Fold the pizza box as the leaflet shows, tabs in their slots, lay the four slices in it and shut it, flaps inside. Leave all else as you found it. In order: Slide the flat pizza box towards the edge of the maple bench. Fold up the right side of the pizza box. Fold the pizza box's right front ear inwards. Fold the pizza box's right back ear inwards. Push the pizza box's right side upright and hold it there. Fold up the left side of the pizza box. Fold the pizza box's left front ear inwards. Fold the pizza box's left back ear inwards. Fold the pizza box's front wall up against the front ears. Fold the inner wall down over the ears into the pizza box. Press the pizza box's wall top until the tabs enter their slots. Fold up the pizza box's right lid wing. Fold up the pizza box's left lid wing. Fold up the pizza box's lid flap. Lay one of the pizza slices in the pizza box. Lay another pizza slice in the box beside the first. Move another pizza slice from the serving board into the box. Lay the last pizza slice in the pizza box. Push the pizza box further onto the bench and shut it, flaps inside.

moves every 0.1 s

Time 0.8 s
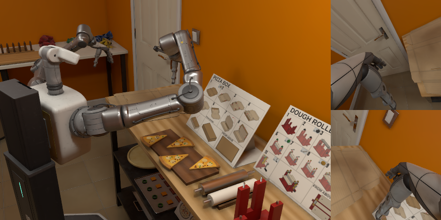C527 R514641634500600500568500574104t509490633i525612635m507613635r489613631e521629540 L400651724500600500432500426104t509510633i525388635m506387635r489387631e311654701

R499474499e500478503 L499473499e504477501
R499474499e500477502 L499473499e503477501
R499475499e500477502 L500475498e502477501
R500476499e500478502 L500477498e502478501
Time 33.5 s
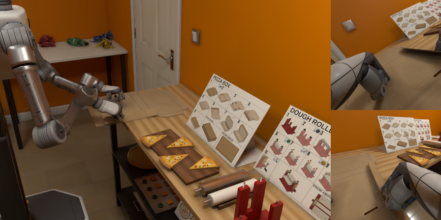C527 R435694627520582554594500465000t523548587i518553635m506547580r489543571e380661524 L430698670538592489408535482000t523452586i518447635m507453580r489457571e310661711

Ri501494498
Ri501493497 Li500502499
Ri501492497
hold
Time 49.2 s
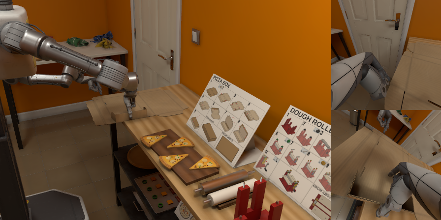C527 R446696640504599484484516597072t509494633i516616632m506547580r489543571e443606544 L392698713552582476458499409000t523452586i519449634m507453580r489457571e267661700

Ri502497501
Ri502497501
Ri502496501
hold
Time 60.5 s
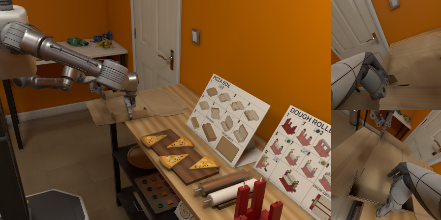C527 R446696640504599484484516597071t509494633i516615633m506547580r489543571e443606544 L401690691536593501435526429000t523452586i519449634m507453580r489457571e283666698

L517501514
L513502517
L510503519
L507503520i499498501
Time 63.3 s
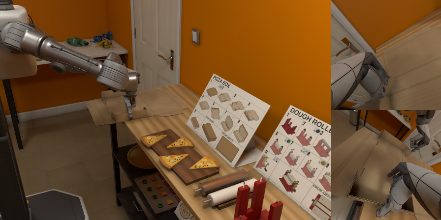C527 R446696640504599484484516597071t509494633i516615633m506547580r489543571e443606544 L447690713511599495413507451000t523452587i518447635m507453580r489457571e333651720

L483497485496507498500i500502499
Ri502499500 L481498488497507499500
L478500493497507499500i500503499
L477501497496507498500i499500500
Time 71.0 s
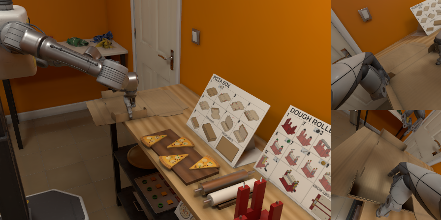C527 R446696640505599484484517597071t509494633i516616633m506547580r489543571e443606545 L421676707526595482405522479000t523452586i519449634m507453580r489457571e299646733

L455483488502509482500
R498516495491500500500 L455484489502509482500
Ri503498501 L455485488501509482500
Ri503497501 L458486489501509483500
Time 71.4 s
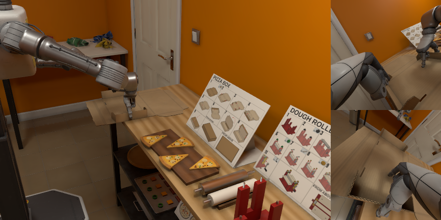C527 R446696640505599484484517597072t509494633i516617632m506547580r489543571e443606545 L403668702546587480411545492000t523452586i519449634m507453580r489457571e273645728

L473491493501506489500
L490497498
R499516495i504496501
L501501500499500500500
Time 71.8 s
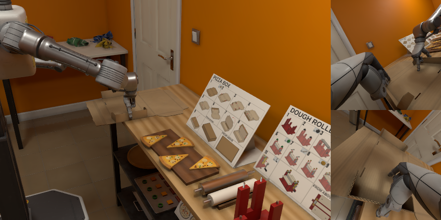C527 R446696640505599484484517597071t509494633i516616633m506547580r489543571e443606545 L396666700553582479416554497000t523452586i519449634m507453580r489457571e263643725

hold
Ri503496501
hold
Ri503496501
Ri503495501 L500501500
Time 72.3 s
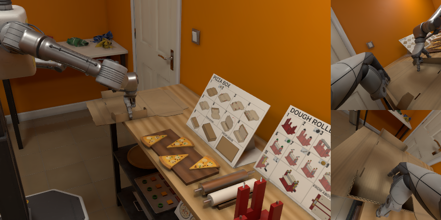C527 R446696640505599484484517597071t509494633i516616633m506547580r489543571e443606545 L396666700554582478416554496000t523452586i519449634m507453580r489457571e263643725

L500502500502500500500
L499505501504501500500e498503496
L497508501505502501500e497504493
L495511501507502501500e495506490
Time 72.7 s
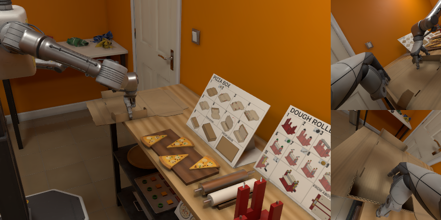C527 R446696640505599484484517597071t509494633i516616633m506547580r489543571e443606545 L395668700553583481416554500000t523452586i519449634m507453580r489457571e262644723

L494513501509503501500e494508487
Ri503495501 L492516501511504502500e493509484
Ri503495502 L490517500512505502500e492509481
L488519498513506502500e491510478
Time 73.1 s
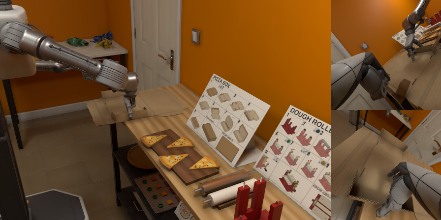C527 R446696640505599484484517597071t509494633i516616633m506547580r489543571e443606545 L392674701551586491415551512000t523452586i519449634m507453580r489457571e259648717

Ri503494502 L487521497514508502500e490510476
L486521495516510502500e490511474
L484521493516511501500e489510472
L483521491516512500500e488509470
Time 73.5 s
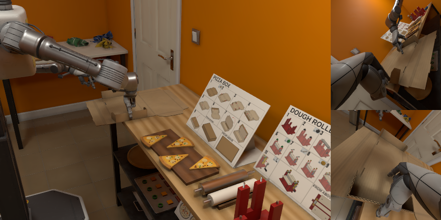C527 R446696640505599484484517597071t509494633i516615633m506547580r489543571e443607545 L386683700549587503417545534000t523452586i519449634m507453580r489457571e255652706

L483519490516513499500e489508469
L484517488516514498500e489508468
L484516486516515497500e490507468
L485513485515515495500e490505468
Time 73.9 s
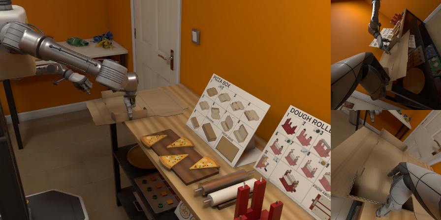C527 R446696640505599484484517597071t509494633i516615633m506547580r489543571e443607545 L379691695553584513428536559000t523452586i519449634m507453580r489457571e250655693

L486510484515515494500e491503468
L488507484514515492500e492502469
Ri503494502 L489505484514514491500e493502470
L491502485513513491500e493501472
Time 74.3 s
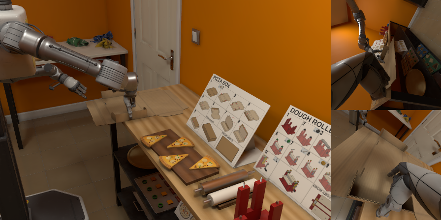C527 R446696640505599484484517597071t509494633i516615633m506547580r489543571e443607545 L374693688565574517446529579000t523452586i519449634m507453580r489457571e246656679

L492500486512511491500e494500475
Ri503493502 L494498488510510490500e495499477
L495498489509508490500e496499479
L497497491508507491500e497499483
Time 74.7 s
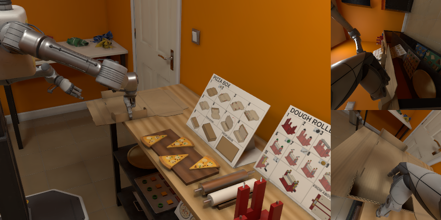C527 R446696640505599484484517597071t509494633i516615633m506547580r489543571e443607545 L371692682578561518462522590000t523452586i519449634m507453580r489457571e244655669

L497497493507505493500e498499486
L498497495505504495500e499499489
L499498497504503496500e499499493
L500499498
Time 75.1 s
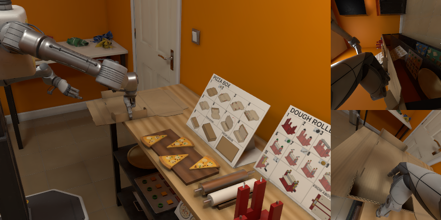C527 R446696640505599484484517597071t509494633i516615633m506547580r489543571e443606545 L370691680584552517470517594000t523452586i519449634m507453580r489457571e243655664

hold
hold
hold
Ri503493502
hold
L501501501
hold
Ri503492502
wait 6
Lt500499506i499491503
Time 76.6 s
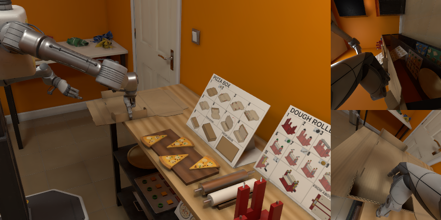C527 R446696640505599484484517597071t509494633i516615633m506547580r489543571e443607545 L370691680584552517470517594000t523452586i519449634m507453580r489457571e243655664

Lt496508531i497471505
Lt490533546i496457503
Lt488552539i499450498
Lt490550518
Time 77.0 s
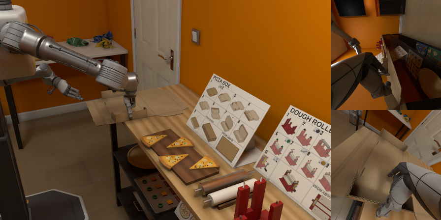C527 R446696640505599484484517597071t509494633i516615633m506547580r489543571e443607545 L370691680584552517470517594032t514479632i515410639m507453580r489457571e243655664

Lt495527502
Lt498511498i500491497
Lt499505499
hold
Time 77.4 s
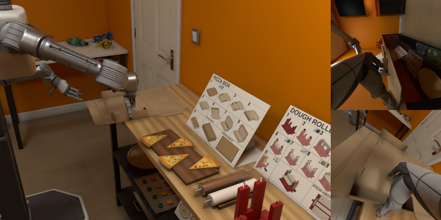C527 R446696640505599484484517597071t509494633i516615633m506547580r489543571e443607545 L370691680584552517470517594071t509509633i516392636m507453580r489457571e243655664

Li500496499
Ri503492502
Ri503491503
hold
hold
hold
hold
hold
hold
hold
hold
hold
hold
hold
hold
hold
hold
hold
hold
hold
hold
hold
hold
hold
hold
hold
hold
Ri504492502
hold
hold
hold
hold
hold
hold
hold
hold
Ri503491502
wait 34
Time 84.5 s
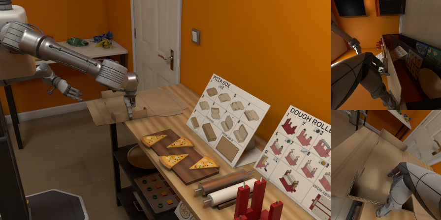C527 R446696640505599484484517597071t509494633i516615633m506547580r489543571e443607545 L370691680584552517470517594074t509510633i516388634m507453580r489457571e243655664

L501502501
L502514501
L503527501
L503534501e507505502
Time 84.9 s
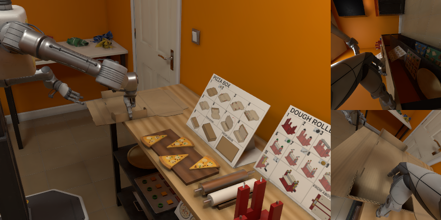C527 R446696640505599484484517597071t509494633i516615633m506547580r489543571e443607545 L371698680584552517470517594074t509510633i516388634m507453580r489457571e244656665

L503532501e509506501
L508523503
L514513506
L517505507
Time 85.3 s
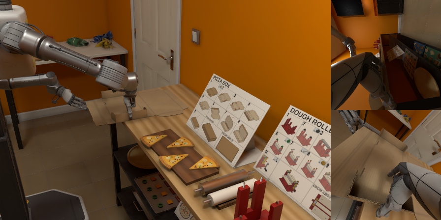C527 R446696640505599484484517597071t509494633i516615633m506547580r489543571e443607545 L375707682584551517470517594074t509510633i516388634m507453580r489457571e249659667

L516499507499500500500
L511488506495502499500
L506479507491504498500
L507475508489505498500
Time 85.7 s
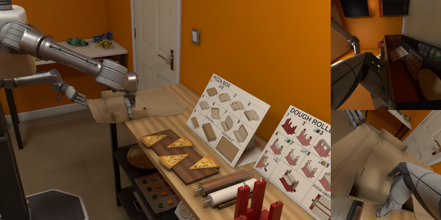C527 R446696640505599484484516597071t509494633i516615633m506547580r489543571e443607545 L379701684585551510474525593074t509510633i518387634m507453580r489457571e252660673

L510475509490506499500e510502525
L514477511491509500500i498501500e516504530
Rt500504502 L516479513492511500500e522503537
L518482515492513501500i496501500
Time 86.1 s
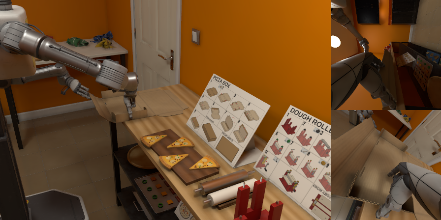C527 R446696640505599484484517597073t509492633i516616633m506547580r489543571e443607545 L384692687586551493486536592073t509510633i518389635m507453580r489457571e258661686

R498516494t500504501 L521485516493514502500i496499499
Rt500502500 L523487516493514502500i497498499
L523489515494514503500m500501501
Rt500503500i503490503 L519492509495510504500i501498499
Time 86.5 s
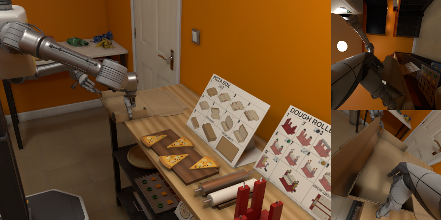C527 R446696640505599484484517597073t509492633i516615633m506547580r489543571e443606545 L392687693580552472503544590074t509510633i514388634m507453580r489457571e272661703

Rt500502500 L516494502496505504500i502499500
Ri503491503 L513495497497502504500
L513496495497501505500
L513497494497499507500
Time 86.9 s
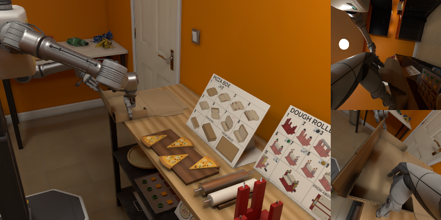C527 R446696641505599484484516597071t509493633i516614633m506547580r489543571e443607545 L397686692576556467502548587074t509511633i516387634m507454579r489457571e279661708

L514497494498497509500
L514496493498496512500t500499500
Ri503492502 L514496493498495514500m500499502
L513497494499494516500t500498501
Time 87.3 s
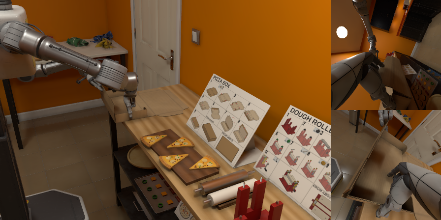C527 R446696641505599484484516597071t509493633i516614633m506547580r489543571e443607545 L402685690567568470488550586075t509512632i516388634m507453580r489457571e283661710

L512498496500494517500
L511499497500494518500t500497501
L511500498500495518500
L511500498501496518500
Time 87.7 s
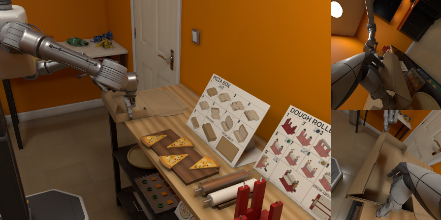C527 R446696641505599484484516597071t509493633i516614633m506547580r489543571e443607545 L405685689550582474469545584076t509512632i517387634m507453581r489457571e288659715

Ri504493502 L511502498502496519500t501496501
L511504498503496519500
L510505498503496519500t501495501i498501500m500500499
L510505497504496519500i498501500
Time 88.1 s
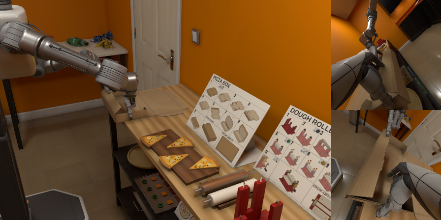C527 R446696640505599484484516597071t509493633i516614633m506547580r489543571e443606545 L407686690529593478455534583074t509511632i517388634m507453581r489457571e298657720

L510507496506497519500i498501500
L509508496508496518500
L508509496510495516500t501495501
L506507496508496510500t501495501i500498499
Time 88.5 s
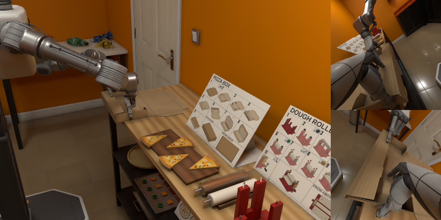C527 R446696640505599484484516597071t509493633i516615633m506547580r489543571e443607545 L409688689508599488445514582071t509509633i516391635m507453580r489457571e308655723

Lt501495501i500497499
Lt501494502i499496499
Li499496499
Ri503494502
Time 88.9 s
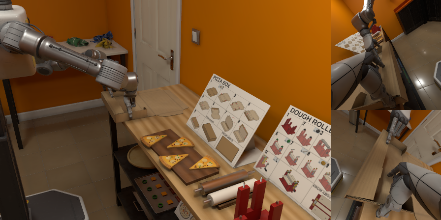C527 R446696640505599484484517597071t509493633i516615633m506547580r489543571e443607545 L409688689507599489444513582071t509508633i517389635m507453580r489457571e310655723

Lt501497500i499497498
hold
Li499497498
Lt501496501
Li499495498
hold
Li499494498
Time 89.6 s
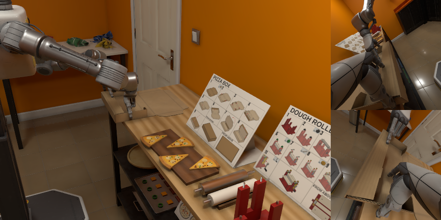C527 R446696640505599484484517597071t509493633i516615633m506547580r489543571e443606545 L409688689507599489444513582072t509509633i516389635m507453580r489457571e310655722

hold
Ri504494502
hold
hold
Li500498499
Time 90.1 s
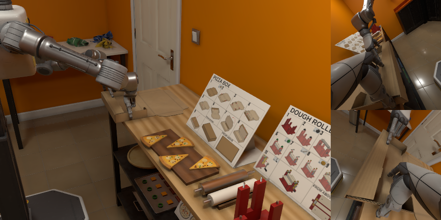C527 R446696640505599484484517597071t509493633i516615633m506547580r489543571e443606545 L409688689507599489444513582073t509509633i516385633m507453580r489457571e310655722

Li500499499
hold
Li501499500
hold
hold
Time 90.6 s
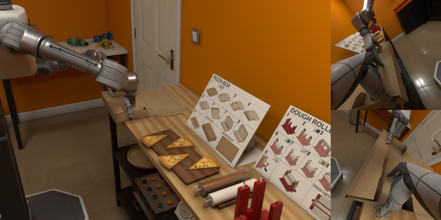C527 R446696640505599484484517597071t509493633i516615633m506547580r489543571e443606545 L410688689507599489444513582074t509509633i516386634m507453580r489457571e310655722

Li501500500
Ri503495502
Li501501500
hold
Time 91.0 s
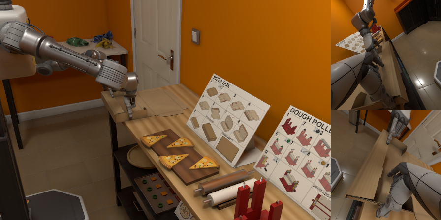C527 R446696640505599484484517597072t509494633i516615633m506547580r489543571e443606545 L410688689507599489444513582074t509509633i516386633m507453580r489457571e310655722

Li501502501
Ri504494502 Li501504501
hold
hold
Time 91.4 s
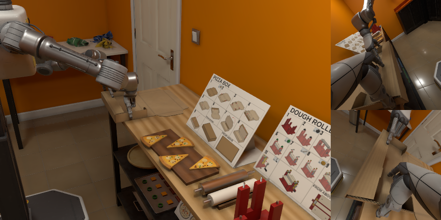C527 R446696640505599484484517597071t509494633i516615633m506547580r489543571e443606545 L410688689507599489444513582074t509509633i516386633m507453580r489457571e310655722

hold
Li500506502
Li500508503
L500503499501501501500i501510503
L500503502i501512503
L500502504503502502500t501496501i501513503
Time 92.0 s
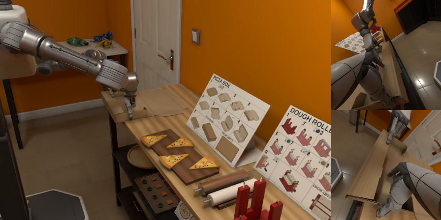C527 R446696640505599484484517597071t509494633i516615633m506547580r489543571e443606545 L410688689507599489444513582073t509509633i516388634m507453580r489457571e310654723

L501499502508504505500i501516504
L502496500513505507500i500517504e523494505
Ri503493502 L503494498515505508500i500516504
L503495498514505508500t500496502i500512503
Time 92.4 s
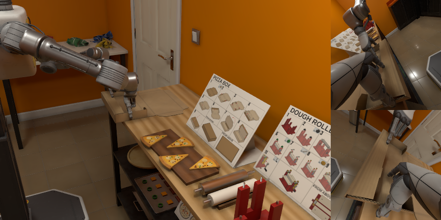C527 R446696640505599484484516597071t509494633i516616633m506547580r489543571e443607544 L411686689499600502449498586067t509506633i516392635m507453580r489457571e317652725

L502498499510504506500t500498501i500508501
L501501499506502503500t500499500i500509500
L501503499504501502500t500503499i501511499
L501504498503501502500i501512500
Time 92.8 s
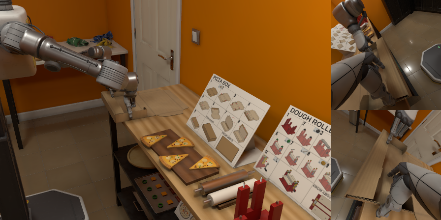C527 R446696640505599484484517597071t509494633i516615633m506547580r489543571e443607545 L411684689495599511452488587064t510505634i515395635m507453580r489457571e323650726

L501504498503501502500i501514501
L500504499503501502500i501515501
Ri503493502 L500504499503501502500i501516501
L500505499503501502500
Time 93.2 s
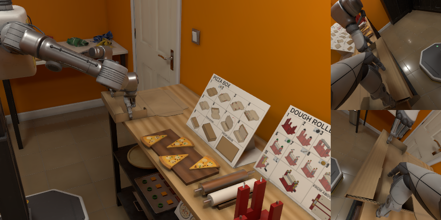C527 R446696640505599484484517597071t509494633i516615633m506547580r489543571e443607545 L412684687494599513454486588062t509508633i515406635m507453580r489457571e325650725

Ri503492502 L500505499503501502500i501513500
L500504499503501502500i501512500
L501504498503501502500i501512500
L501504498503501502500t500489502i501507500m500500499
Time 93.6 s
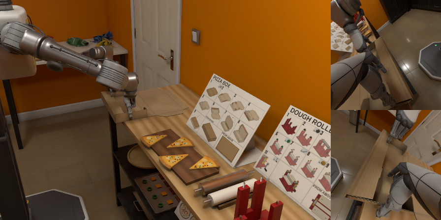C527 R446696640505599484484517597071t509494633i516615633m506547580r489543571e443607545 L413684686493599516455483588057t509508633i516416635m507453580r489457571e327650725

L500504498503501501500t501473502i502519497m500500497r500500497
L500504498503501501500t502459499i504532491m500500496
L501504498t502462495i505533489r500500497
L501503498502501502500t501472492i503523491m500500497r500500497
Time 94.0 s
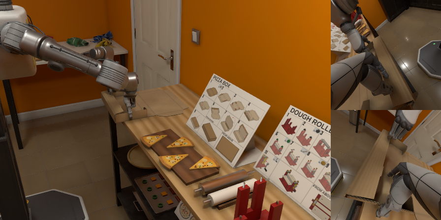C527 R446696640505599484484517597071t509494633i516615633m506547580r489543571e443607545 L413685685492598519456480588007t515472634i520446628m507453577r489456568e329650724

L501502497502501501500t499504500i496476508m500500502r500500503
L502501497502501501500t498514502
L502501497502501501500t497517503i497473508
L502503497t499507500i499482503m500500502
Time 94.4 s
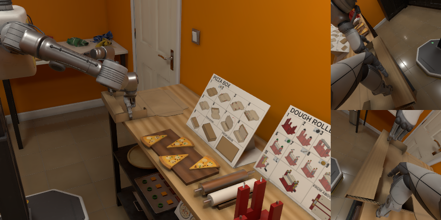C527 R446696640505599484484517597071t509494633i516615633m506547580r489543571e443607545 L414684685491597521457477587018t514478634i517433633m507453578r489457571e331649724

L502504496501501501500t500498499i498483502m500500502
L502503496502501501500i498482503
Ri504492502 L502503496t500498500i498481503
L502503496502501501500i498482502
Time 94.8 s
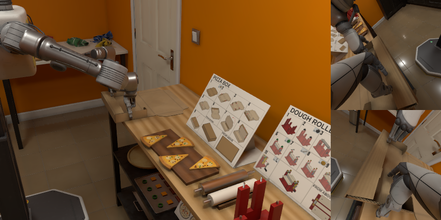C527 R446696640505599484484517597071t509494633i516615633m506547580r489543571e443607545 L415684683491597523458475587020t514476634i517427634m507453580r489456571e333649723

L501504496i498482502
L501504497
L500505499495500499500i498485501
L499506501490500497500
